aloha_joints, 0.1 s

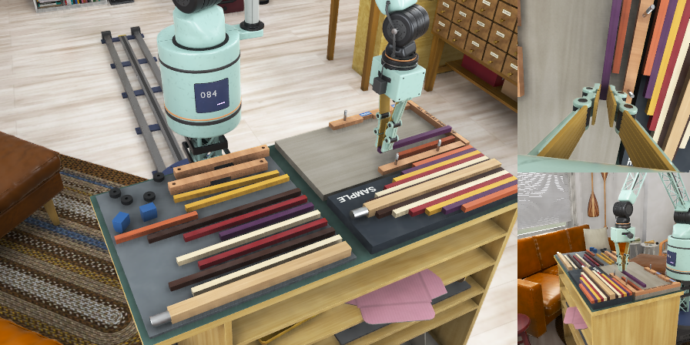R joints -26 42 105 -1 33 -69, 715 325 83, 0 -1 -100, 100 8 0, 14. Torso joints 100. Camera 1735 -456 927, -74 29 -61, 37 93 0
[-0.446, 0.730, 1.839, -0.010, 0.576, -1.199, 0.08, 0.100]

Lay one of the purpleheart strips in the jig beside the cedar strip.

[-0.445, 0.739, 1.840, -0.007, 0.565, -1.202, 0.04, 0.100]
